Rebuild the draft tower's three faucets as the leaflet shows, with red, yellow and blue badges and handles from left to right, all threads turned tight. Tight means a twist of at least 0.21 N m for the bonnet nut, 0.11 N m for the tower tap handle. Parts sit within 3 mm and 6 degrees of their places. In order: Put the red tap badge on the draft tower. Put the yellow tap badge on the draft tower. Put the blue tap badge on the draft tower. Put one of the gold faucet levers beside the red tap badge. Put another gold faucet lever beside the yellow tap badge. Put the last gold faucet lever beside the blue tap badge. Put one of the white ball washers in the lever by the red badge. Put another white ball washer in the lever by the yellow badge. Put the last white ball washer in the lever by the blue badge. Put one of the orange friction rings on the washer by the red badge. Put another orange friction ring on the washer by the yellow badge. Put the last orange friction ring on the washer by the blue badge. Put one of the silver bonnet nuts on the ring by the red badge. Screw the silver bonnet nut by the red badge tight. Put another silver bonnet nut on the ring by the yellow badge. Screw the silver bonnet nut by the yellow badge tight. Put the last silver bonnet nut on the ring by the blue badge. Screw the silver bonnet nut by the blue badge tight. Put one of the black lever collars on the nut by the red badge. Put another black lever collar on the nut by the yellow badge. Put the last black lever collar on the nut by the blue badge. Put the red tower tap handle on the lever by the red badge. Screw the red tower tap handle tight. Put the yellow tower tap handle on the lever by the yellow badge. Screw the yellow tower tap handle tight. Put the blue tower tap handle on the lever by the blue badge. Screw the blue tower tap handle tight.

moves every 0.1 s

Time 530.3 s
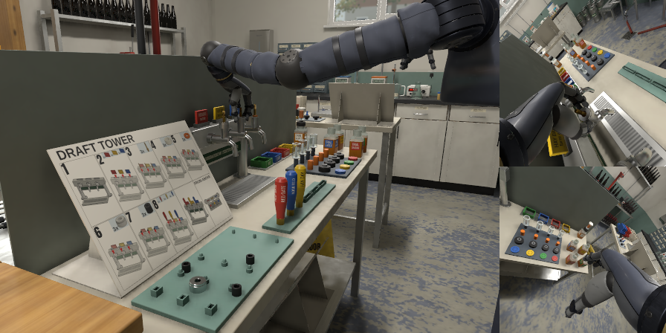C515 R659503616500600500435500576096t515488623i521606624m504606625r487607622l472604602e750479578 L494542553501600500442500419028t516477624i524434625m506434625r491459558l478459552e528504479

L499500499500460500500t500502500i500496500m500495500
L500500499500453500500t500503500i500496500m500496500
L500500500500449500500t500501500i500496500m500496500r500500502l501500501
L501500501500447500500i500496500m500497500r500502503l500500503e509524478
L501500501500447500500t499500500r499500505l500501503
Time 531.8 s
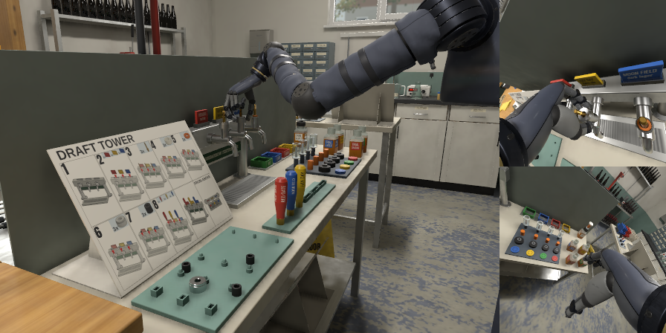C515 R659503616500600500435500576096t515488623i521606624m504606625r487607622l472604602e750479578 L493542552499600501599501514028t515478624i524437626m507434626r490460566l479461560e538523482

L501500499499501500500t501494499i499503499m500504499
L501501500500512500500t501486497i498505498m499507498r500500497l500500497
L502501500500526500500t501481496i498508497m499509497
L501500500500539499500t500488498i499507498m500506498r500500497
L501501500500548499500t500488498i499508498m500507498r500500497l501499498
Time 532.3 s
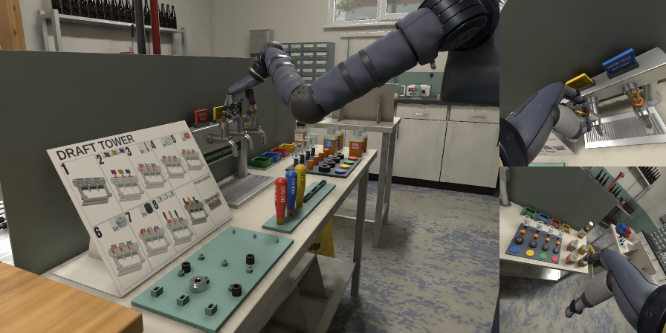C515 R659503616500600500435500576096t515488623i521606624m504606625r487607622l472604602e750479578 L493542553500600500598500480025t515476624i524436626m506435625r490460563l479461557e536524474

L501501500500552500500t500486496i499509497m500508497l501499498
L501501500500553500500t500484496i498510497r500500497l501499498
L501501500500553499500m500509497r500500497l500500498
L501501499501553499500l500500498
L501501499501553499500r500499497l500500498
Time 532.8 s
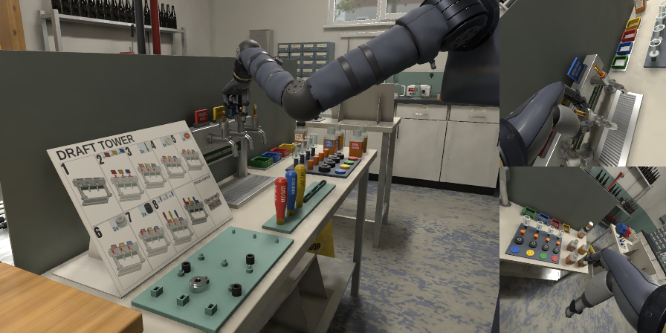C515 R659503616500600500435500576096t515488623i521606624m504606625r487607622l472604602e750479578 L494542553500600500531500405024t515475624i523437625m506436625r490460559l479460553e531520461

L500501499501553499500
L500501500500553499500l500499498
L500501500500552499500
L500500500501546499500i499509497r500499499
L500500500501537500500t500487497i499507498m500506498
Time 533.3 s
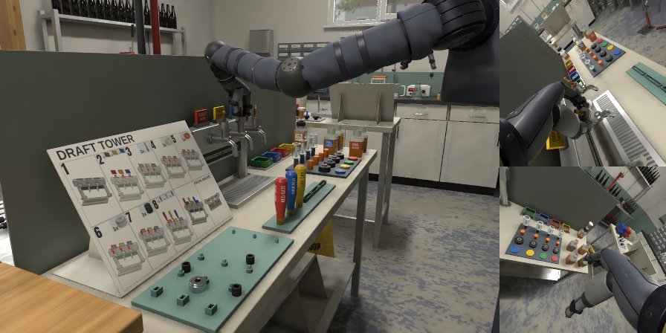C515 R659503616500600500435500576096t515488623i521606624m504606625r487607622l472604602e750479578 L494542553501600500445501417024t516476624i524437625m506436625r490459556l478459551e528509475

L500500500500523500500t500495499i500503499m500502499
Lt499500500i500499500m500499500r500501501
L500500500500498500500t499502500i500498500m500498500
L500500500500489500500t499503500i499497500m500497500
L499501499499474500500t499503500i499496500m500496500
